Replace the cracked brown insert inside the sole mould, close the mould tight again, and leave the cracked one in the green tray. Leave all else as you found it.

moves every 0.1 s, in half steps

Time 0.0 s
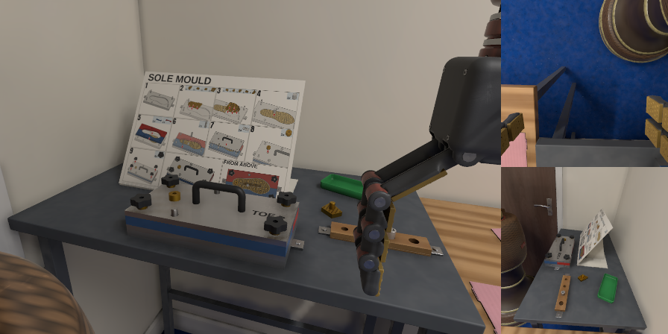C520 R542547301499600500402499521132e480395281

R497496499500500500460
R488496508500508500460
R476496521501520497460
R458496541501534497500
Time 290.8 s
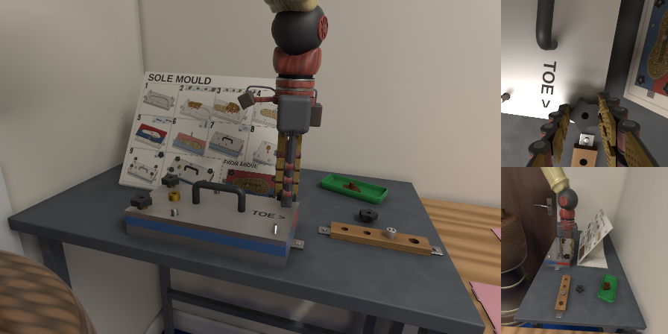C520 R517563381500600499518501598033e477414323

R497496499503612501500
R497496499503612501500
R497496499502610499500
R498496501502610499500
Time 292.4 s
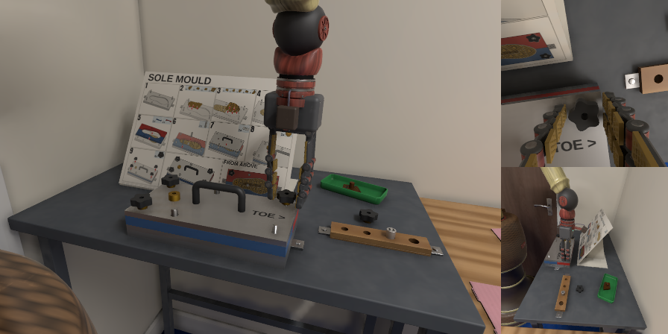C520 R517563381500600500593500463044e477414323

hold
hold
R499496498500456500500
R499496498500410500500
R499496498499392498500
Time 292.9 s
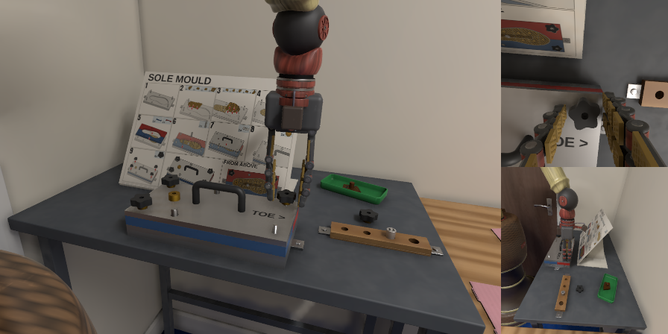C520 R517563381500600500600500494044e477414323

R498498497499392498500
R498498497500392500500
R499496498500392500500
R499496498500392500500
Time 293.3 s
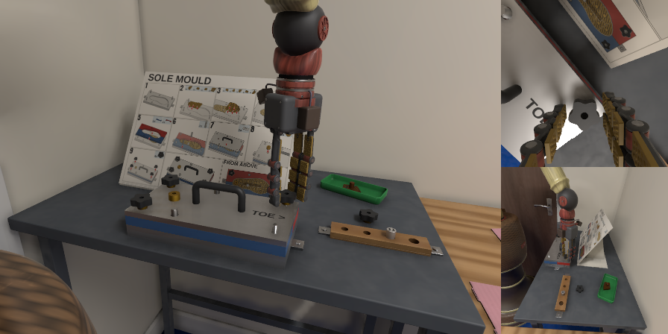C520 R517563381500600500573500568044e477414323

R499496498500392500500
R498496497500394500500
R499496498499394498500
R499498498499392498500
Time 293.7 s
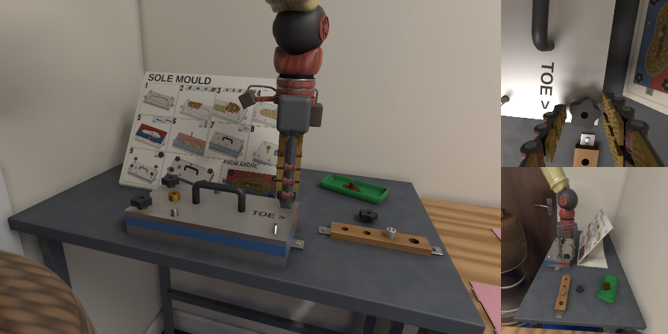C520 R517563381500600500502500600044e477414323

R499498498500392500500
R498496497500392500500
R498496497500392500500
R499496498500392500500
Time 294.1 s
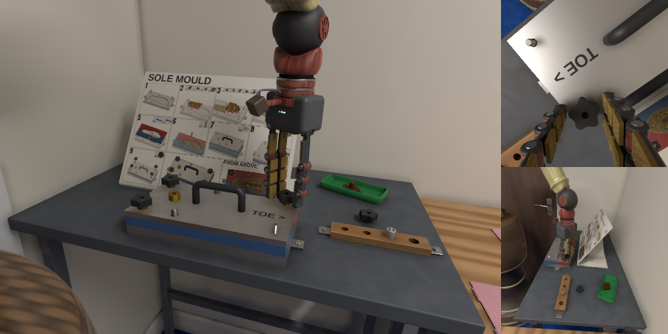C520 R517563381500600500429500570044e477414323

R499496498500392500500
R497496499499392498500
R497498499501392497500
R497498499500392500500
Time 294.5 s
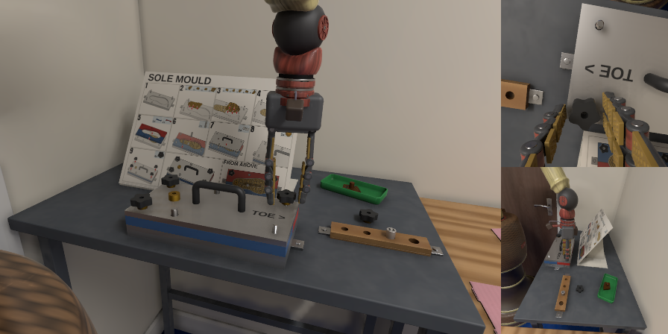C520 R517563381500600500400500497044e477414323

R499496498500392500500
R499496498500392500500
R499496498500392500500
R499496498500392500500
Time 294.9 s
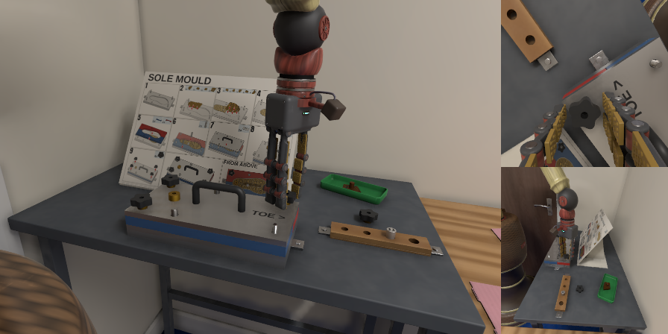C520 R517563381499600500433499425044e477414323

R499496498501392497500
R499498498501394497500
R496498498500394500479
R496496498500392500500
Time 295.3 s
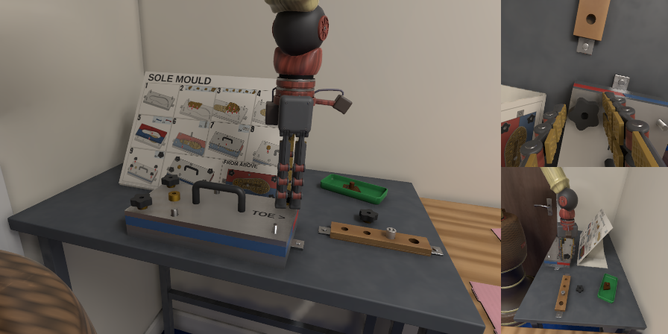C520 R517563381500600500507500400044e477414323

R499496498500398500500
R499496498500436500500
hold
hold
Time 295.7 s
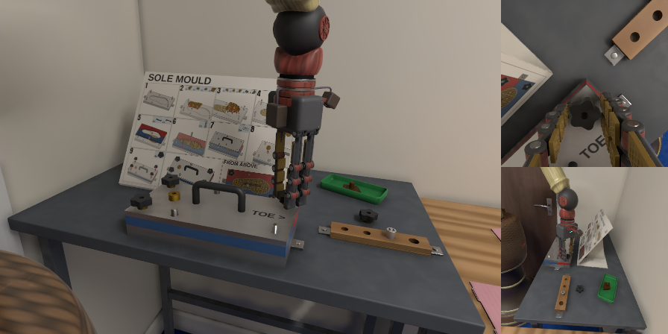C520 R517563381500600500553500415038e477414323

hold
hold
hold
hold
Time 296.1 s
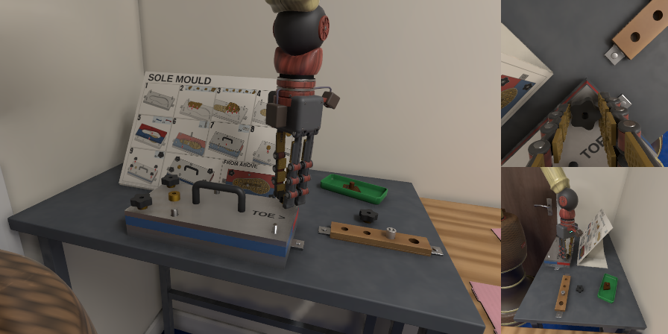C520 R517563381500600500553500415033e477414323

R498496497500546500500
R498496497500592500500
R498496497500610500500
R498496497500612500500
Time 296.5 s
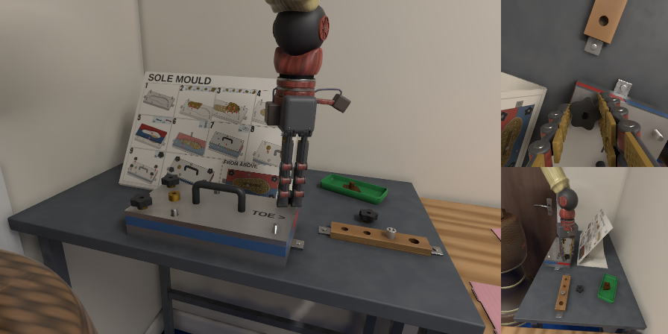C520 R517563381500600500502500400033e477414323

R498496497500612500500
R498496497500610500500
R498496497500610500500
R496496498501612502500
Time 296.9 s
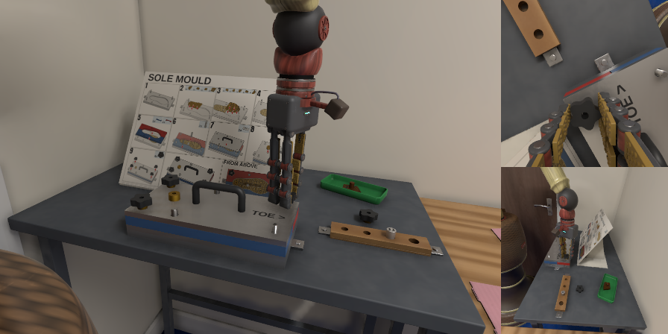C520 R517563381500600500427500431033e477414323

R496496498501612502500
R496496498500612500500
R497496499500612500500
R497496499501612502500
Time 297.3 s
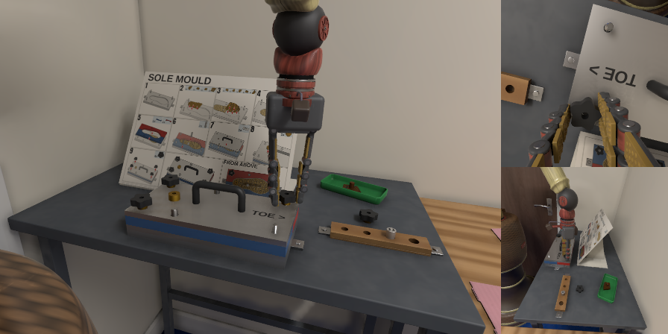C520 R517563381500600500400500508033e477414323

R497496499503612501500
R497496499502612499500
R497496499501612502500
R497496499501610502500
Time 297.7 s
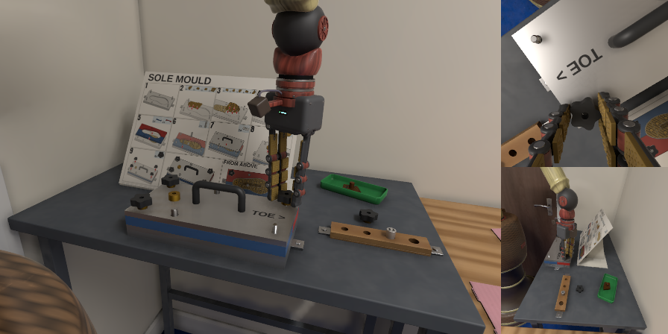C520 R517563381500600500431500572033e477414323

R499496498502610499500
R499496498502612499500
R499496498503612501500
R499496498503612501500
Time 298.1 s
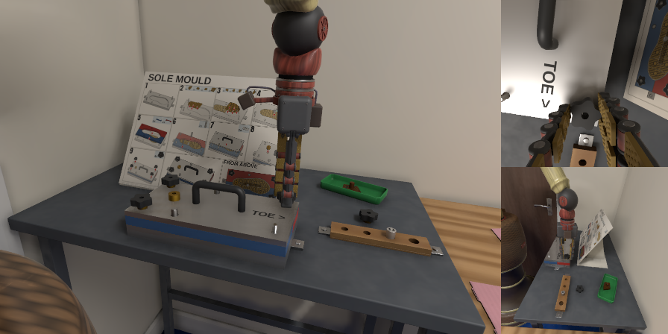C520 R517563381500600500517500599033e477414323

R499496498502612499500
R499496498502612499500
R499496498502612499500
R499496498502604499511
